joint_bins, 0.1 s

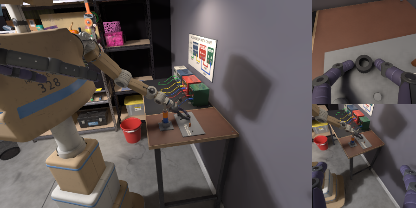R joints 85 70 -30 112 -83 41 165, 348 -256 1390, 26 80 -55, 97 -24 11, 126, tips 0 -74 146, 0 74 147. L joints 23 28 -24 45 -6 -10 130, 556 458 853, 77 9 -63, 12 -99 0, 36, tips 0 27 146, 0 -26 147. Torso joints 666. Base. Camera 565 -479 1468, -21 85 -48, 98 20 -7

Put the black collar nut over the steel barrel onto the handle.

128 128 128 128 128 128 128 255 128 128 128 128 128 128 128 128 128 128 128 128 128 51 128 127 128 128 128 128 128 128 128 128
